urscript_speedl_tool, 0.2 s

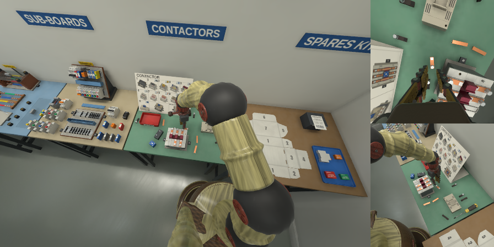R -10 851 446, 0 100 0, 20 0 -98, 24. Camera 933, 0 88 47, 100 0 0

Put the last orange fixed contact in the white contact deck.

speedl(in_tool([-0.002, -0.002, 0.086, 0.00, 0.00, 0.00]), a=5)
rq_move(208)
